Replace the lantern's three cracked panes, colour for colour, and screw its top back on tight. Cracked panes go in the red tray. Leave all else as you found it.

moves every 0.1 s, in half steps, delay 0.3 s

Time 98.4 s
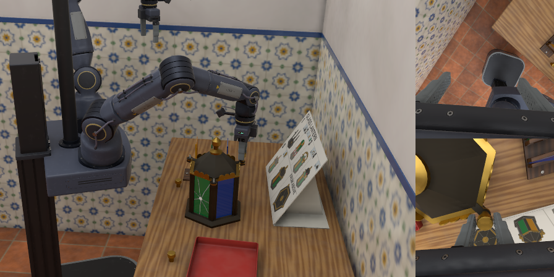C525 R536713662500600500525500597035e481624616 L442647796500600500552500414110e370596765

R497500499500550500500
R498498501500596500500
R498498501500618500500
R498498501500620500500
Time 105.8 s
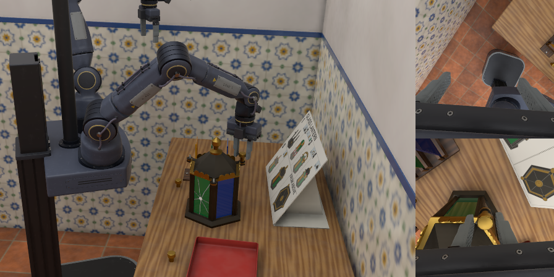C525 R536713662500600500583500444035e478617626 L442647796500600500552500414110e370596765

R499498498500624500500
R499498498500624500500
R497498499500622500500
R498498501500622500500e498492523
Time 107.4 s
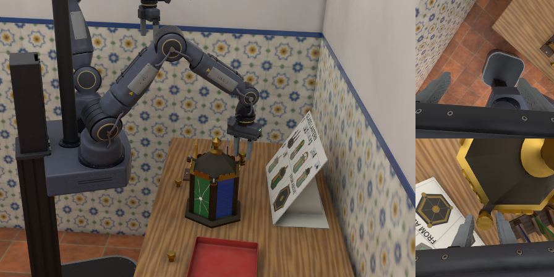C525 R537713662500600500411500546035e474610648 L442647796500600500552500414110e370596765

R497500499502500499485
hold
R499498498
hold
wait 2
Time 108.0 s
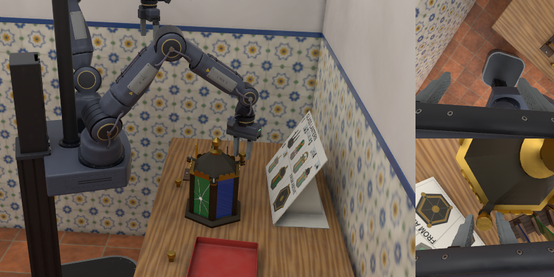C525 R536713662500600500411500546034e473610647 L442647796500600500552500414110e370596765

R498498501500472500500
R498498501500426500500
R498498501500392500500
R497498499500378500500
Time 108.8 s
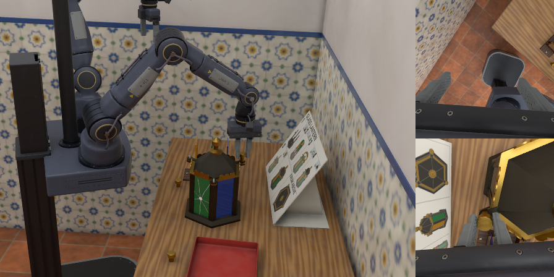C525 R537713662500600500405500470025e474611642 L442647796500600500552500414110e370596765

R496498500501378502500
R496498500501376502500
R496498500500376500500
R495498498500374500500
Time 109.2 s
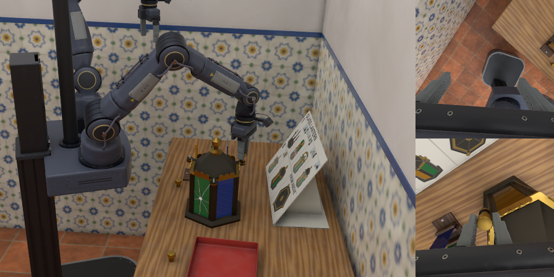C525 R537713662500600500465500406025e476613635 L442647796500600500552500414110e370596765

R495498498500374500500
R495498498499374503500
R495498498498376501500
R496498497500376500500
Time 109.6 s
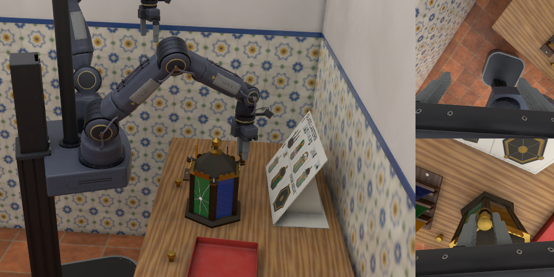C525 R537713663500600500551500414025e477615630 L442647796500600500552500414110e370596765

R496498497500374500500e510520471
R496498497500376500500
R496498497500376500500
R496498497498376501500
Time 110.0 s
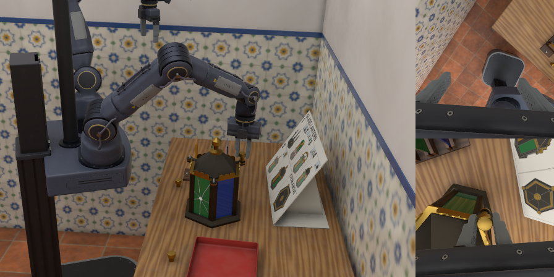C525 R537713663500600500599500487025e478617624 L442647796500600500552500414110e370596765

R498498496498376501500
R498498496500376500500
R498498496500402500510
R499498498500450500500
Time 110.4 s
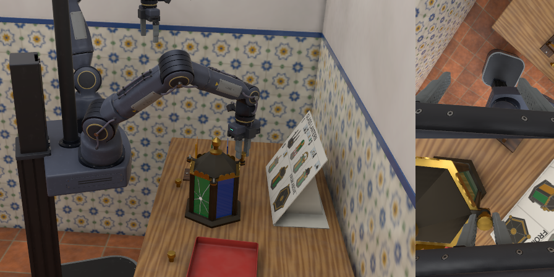C525 R536713663500600500579500561025e480621619 L442647796500600500552500414110e370596765

R499498498500488500500
hold
R497500499500526500500
R498500501500574500500e498494510
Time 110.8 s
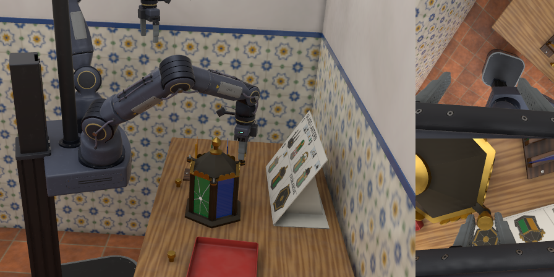C525 R537713662500600500525500597035e481624616 L442647796500600500552500414110e370596765

R498498501500610500500
R497498499500622500500
R497498499500626500500
R497498499500624500500
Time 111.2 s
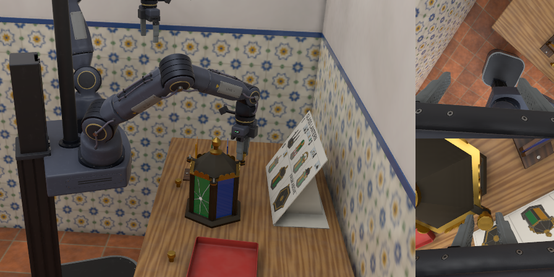C525 R537713662500600500555500583035e481623617 L442647796500600500552500414110e370596765

R497498499500622500500
R500498500500622500500
R498500501500624500500
R497498499500624500500e497490521
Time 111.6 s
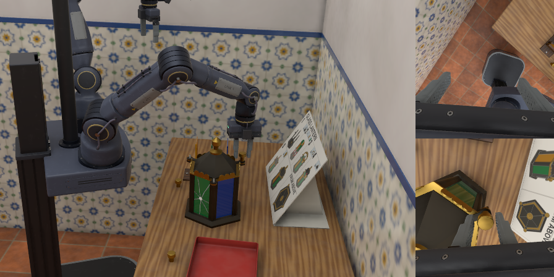C525 R536713662500600500600500508035e479619622 L442647796500600500552500414110e370596765

R497498499500626500500
R499498498500624500500
R498498501500624500500
R497498499500624500500
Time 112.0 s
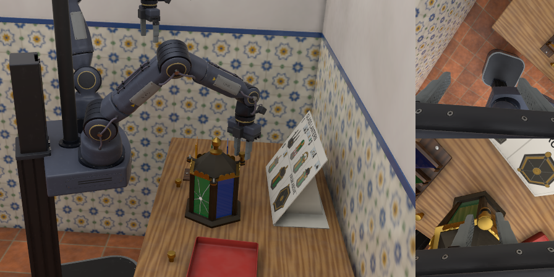C525 R536713662500600500569500427035e478616627 L442647796500600500552500414110e370596765

R497498499500624500500
R499498498500626500500
R500498500500624500500
R497500499500620500500
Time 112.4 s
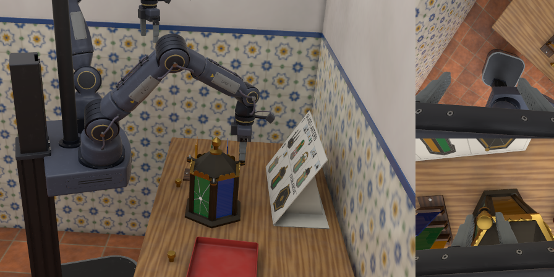C525 R536713662500600500486500401035e476613632 L442647796500600500552500414110e370596765

R497500499500622500500e496494524
R497498499500626500500
R499498498500624500500
R500498500500622500500
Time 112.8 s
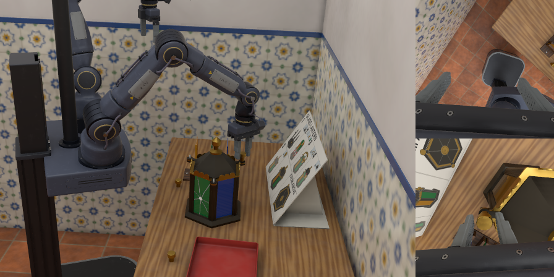C525 R536713662500600500414500449035e475611639 L442647796500600500552500414110e370596765

R497498499499598498500
R497498499499550498500
hold
hold
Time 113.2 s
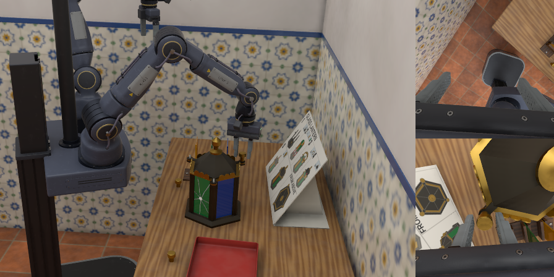C525 R537713662500600500406500535035e474610645 L442647796500600500552500414110e370596765

hold
R497500499500500500485
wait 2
R500498500
hold
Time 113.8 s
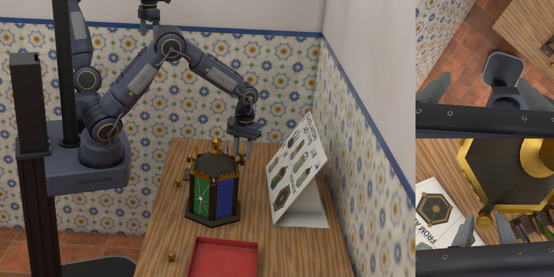C525 R536713662500600500411500546035e473610647 L442647796500600500552500414110e370596765

hold
R498498501500472500500
R497498499500424500500
R497498499503390501500
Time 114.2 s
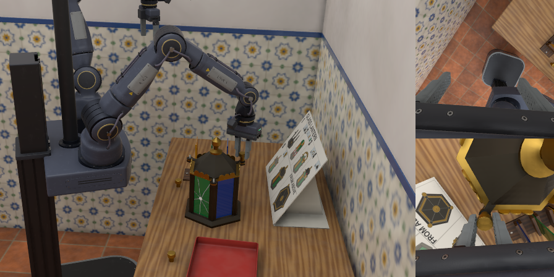C525 R537713662500600500411500546025e473610648 L442647796500600500552500414110e370596765

R497498499501376502500
R497498499500378500500
R496498500500374500500
R496498500501378502500
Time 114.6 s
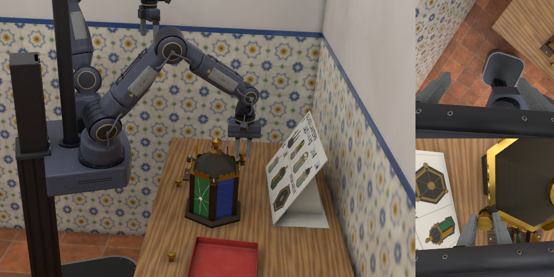C525 R537713662500600500400500491025e474610644 L442647796500600500552500414110e370596765

R496498500501378502500e509514464
R496498500500378500500
R496498500500376500500
R496498500498378501500
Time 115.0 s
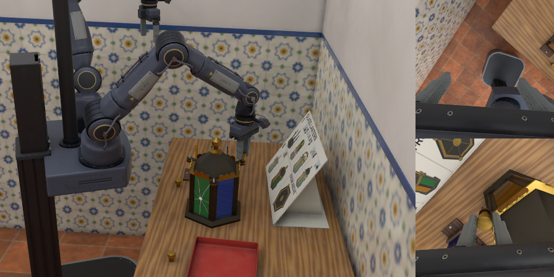C525 R537713662500600500445500417025e475612637 L442647796500600500552500414110e370596765

R495498498499378503500
R495498498499378503500
R495498498500376500500
R495498498500378500500
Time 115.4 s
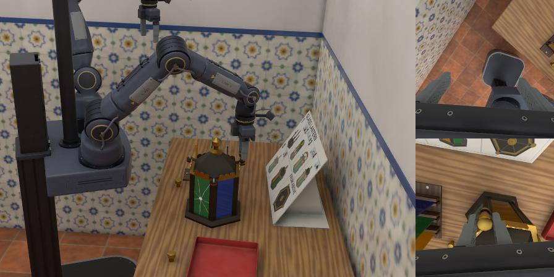C525 R537713662500600500531500405025e477614631 L442647796500600500552500414110e370596765

R496498497498378501500
R496498497498376501500e511520472
R496498497500378500500
R496498497500376500500
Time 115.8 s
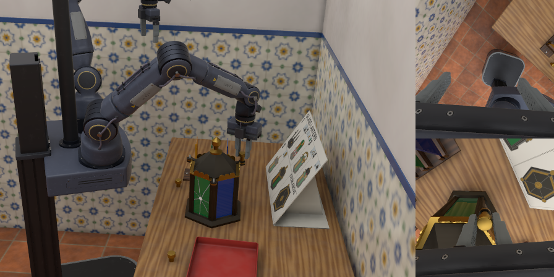C525 R537713663500600500594500466025e478617625 L442647796500600500552500414110e370596765

R496498497500374500500
R498498496500376500500
R499500498500376500500
R499500498500402500500
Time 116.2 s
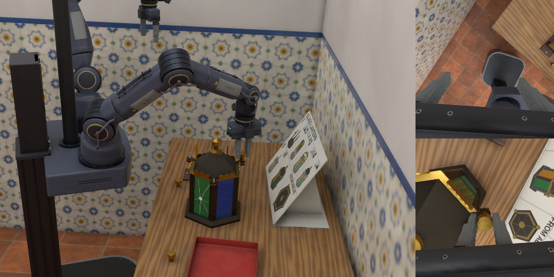C525 R536713662500600500586500551025e480620620 L442647796500600500552500414110e370596765

R499498498500450500500
hold
hold
R497486499
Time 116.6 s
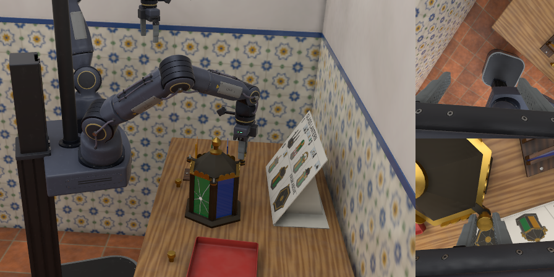C525 R536713662500600500526500597025e481624616 L442647796500600500552500414110e370596765

R499472498
R499464494499506498500
R501468488499518498500
R503486474500544500500
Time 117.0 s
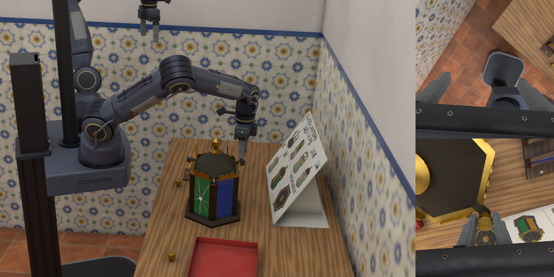C525 R536711662500600500525500597025e481624616 L442647796500600500552500414110e370596765

R508504458501568502500e496500491
R509516446500584500500e497502488
R511518446500590500500
R512520443500594500500
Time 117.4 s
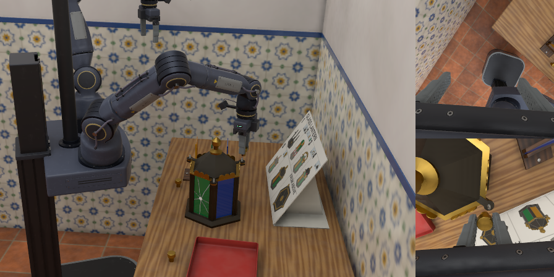C525 R537707658500600500546500589025e478621615 L442647796500600500552500414110e370596765

R512524443500594500500
R511532441499596498500
R510538444500592500500
R512546443500592500500
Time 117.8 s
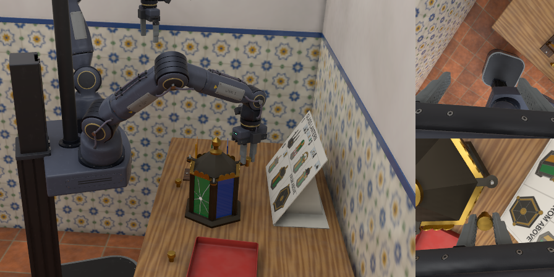C525 R540711647500600500591500542025e477621613 L442647796500600500552500414110e370596765

R512554443500594500500
R510562444500594500500
R510570444500592500500
R512578443497594499500
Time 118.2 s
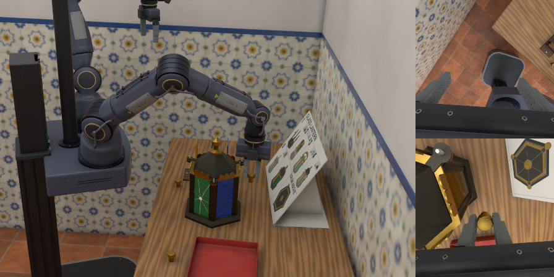C525 R544721635500600500597500475025e479623613 L442647796500600500552500414110e370596765

R512582443499594498500
R511582446499592498500e530554492
R509580446500588500500
R507570461500566500500
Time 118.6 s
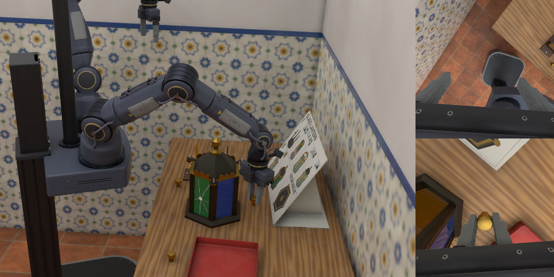C525 R546736623499600500559500419025e484629613 L442647796500600500552500414110e370596765

R506556477499540498500
R501542488499520498500
R498530496
R497514499
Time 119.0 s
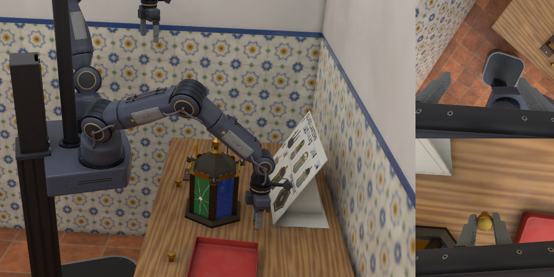C525 R549752613499600500508500400025e490641612 L442646796500600500552500414110e370596765

hold
hold
hold
hold
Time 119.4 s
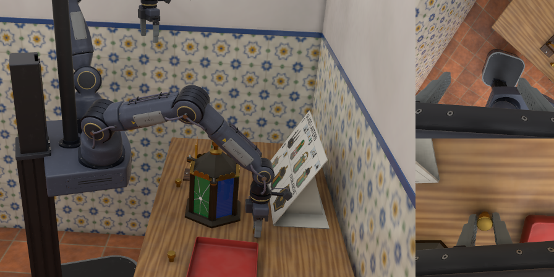C525 R549758613500600500503500400025e492646612 L442647796500600500552500414110e370596765

hold
R499496503
hold
hold
hold
R497498499500500500510
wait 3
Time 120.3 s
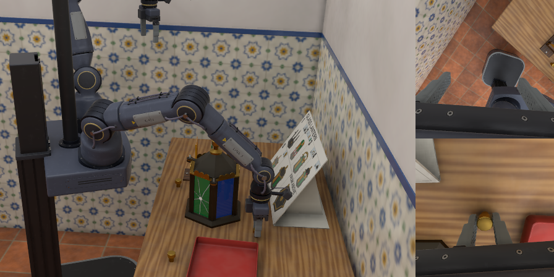C525 R549758613500600500503500400025e492645612 L442647796500600500552500414110e370596765

hold
hold
R498474501
R498446501
R500424500
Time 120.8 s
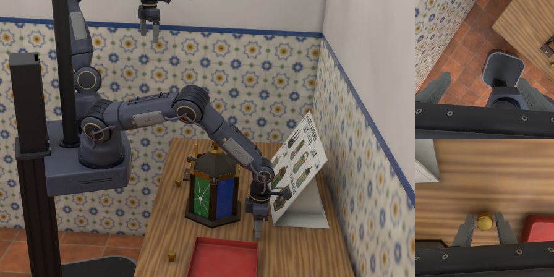C525 R549758613500600500503500400035e492645612 L442647796500600500552500414110e370596765

R498412501
R498394501
R495382504500498500503
R486378513500496500500
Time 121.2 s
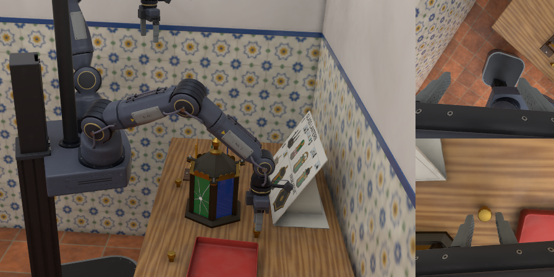C525 R549749613500600500503500400035e489639612 L442647796500600500552500414110e370596765

R476378523501492502506
R466386535501488502500
R458388545500486500505
R451392551500484500500
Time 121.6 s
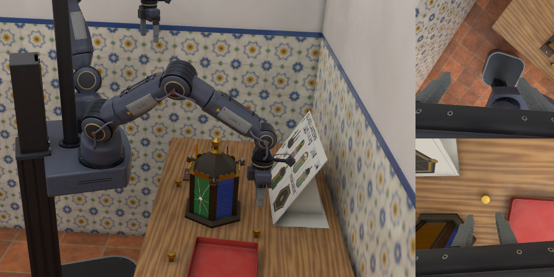C525 R548725614500600500505500400035e481625613 L442647796500600500552500414110e370596765

R449398551500484500505
R445402556501480502500
R440408563501478502506
R430424572501476502500
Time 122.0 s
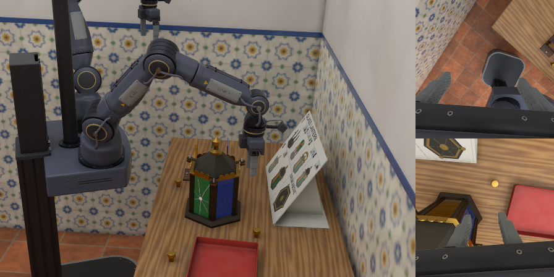C525 R540702622500600500514500401044e468611616 L442647796500600500552500414110e370596765

R424440577500474500505
R423454580500474500500
R430468575501476502500
R451500551501484502500
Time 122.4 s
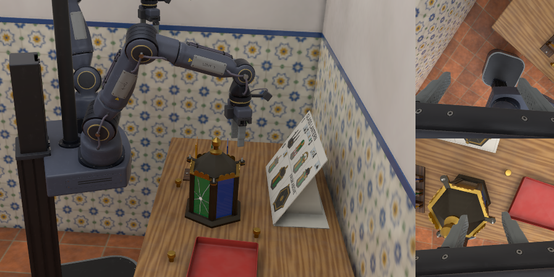C525 R527683635500600500529500404055e454602618 L442647796500600500552500414110e371596765

R476524523501492502500
R494524505
R497510499
R497500499500500500500
